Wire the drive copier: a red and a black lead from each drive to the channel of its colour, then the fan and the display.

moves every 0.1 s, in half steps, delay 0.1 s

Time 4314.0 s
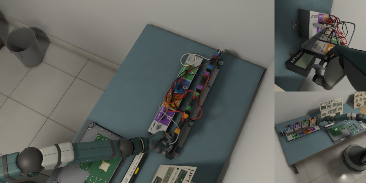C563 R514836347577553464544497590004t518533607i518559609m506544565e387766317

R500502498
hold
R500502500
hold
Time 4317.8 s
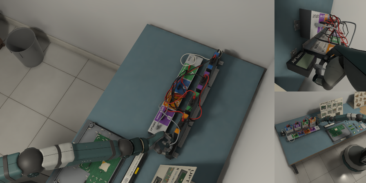C563 R514837347577553464544497590004t518533607i518559608m506545563e387767316

R500506500
R498506500
R500506498502500500500
hold
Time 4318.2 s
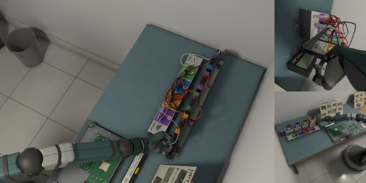C563 R514837347577553464544496590004t518533607i518559608m506545563e387767316

R502508498
R502508498500500500500
hold
hold
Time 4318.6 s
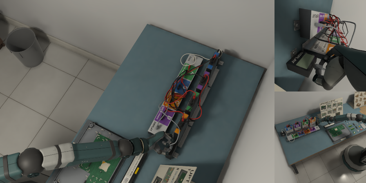C563 R514837347577553464544496590004t518533607i518559608m506545563e387767316

Rt502513493i503486492
Rt502514493
hold
R502508498
hold
R502508500
